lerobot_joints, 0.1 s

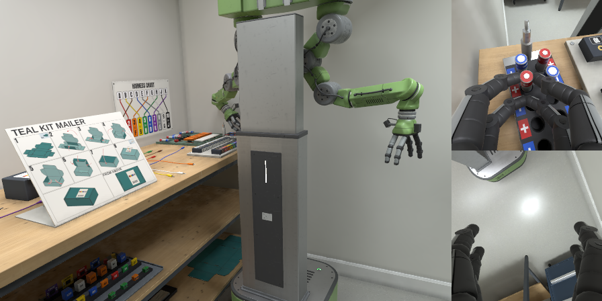R joints 98 -46 69 75 138 121 68, 40 -478 37, 0 0 -100, 89 -46 0, 126, tips 18 -74 147, 18 74 147, -18 74 147, -18 -74 147. L joints 53 16 52 9 87 -152 6, 370 424 60, -6 -70 -71, -99 11 -2, 11, tips 19 13 145, 18 -14 146, -18 -5 145, -18 4 145. Torso joints 813. Base. Camera -1335 -569 370, 82 54 -22, 54 -84 -5
{"right_j1.pos": 98.2, "right_j2.pos": -46.2, "right_j3.pos": 69.2, "right_j4.pos": 74.9, "right_j5.pos": 138.3, "right_j6.pos": 121.3, "right_j7.pos": 67.8, "right_grip.pos": 100, "right_thumb_x.pos": 18.4, "right_thumb_y.pos": -73.8, "right_thumb_z.pos": 146.7, "right_index_x.pos": 18.4, "right_index_y.pos": 73.7, "right_index_z.pos": 146.7, "right_middle_x.pos": -18.4, "right_middle_y.pos": 73.7, "right_middle_z.pos": 146.7, "right_ring_x.pos": -18.4, "right_ring_y.pos": -73.7, "right_ring_z.pos": 146.7, "left_j1.pos": 52.7, "left_j2.pos": 15.9, "left_j3.pos": 51.5, "left_j4.pos": 9.2, "left_j5.pos": 87.3, "left_j6.pos": -151.6, "left_j7.pos": 6.3, "left_grip.pos": 9, "left_thumb_x.pos": 18.7, "left_thumb_y.pos": 13.1, "left_thumb_z.pos": 145.1, "left_index_x.pos": 18.4, "left_index_y.pos": -14.4, "left_index_z.pos": 145.5, "left_middle_x.pos": -18.4, "left_middle_y.pos": -5.1, "left_middle_z.pos": 144.8, "left_ring_x.pos": -18.4, "left_ring_y.pos": 4.4, "left_ring_z.pos": 144.8, "t1.pos": 812.7, "forward.pos": 0.0, "left.pos": 0.0, "turn_left.pos": 0.0}

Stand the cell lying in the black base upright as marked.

{"right_j1.pos": 98.2, "right_j2.pos": -46.2, "right_j3.pos": 69.2, "right_j4.pos": 74.9, "right_j5.pos": 138.3, "right_j6.pos": 121.3, "right_j7.pos": 67.8, "right_grip.pos": 100, "right_thumb_x.pos": 18.4, "right_thumb_y.pos": -73.8, "right_thumb_z.pos": 146.7, "right_index_x.pos": 18.4, "right_index_y.pos": 73.6, "right_index_z.pos": 146.7, "right_middle_x.pos": -18.4, "right_middle_y.pos": 73.6, "right_middle_z.pos": 146.7, "right_ring_x.pos": -18.4, "right_ring_y.pos": -73.6, "right_ring_z.pos": 146.7, "left_j1.pos": 52.7, "left_j2.pos": 15.9, "left_j3.pos": 51.6, "left_j4.pos": 9.2, "left_j5.pos": 87.4, "left_j6.pos": -151.7, "left_j7.pos": 6.3, "left_grip.pos": 9, "left_thumb_x.pos": 18.7, "left_thumb_y.pos": 13.9, "left_thumb_z.pos": 145.0, "left_index_x.pos": 18.4, "left_index_y.pos": -15.4, "left_index_z.pos": 145.5, "left_middle_x.pos": -18.4, "left_middle_y.pos": -6.1, "left_middle_z.pos": 144.8, "left_ring_x.pos": -18.4, "left_ring_y.pos": 5.4, "left_ring_z.pos": 144.8, "t1.pos": 812.7, "forward.pos": 0.0, "left.pos": 0.0, "turn_left.pos": 0.0}
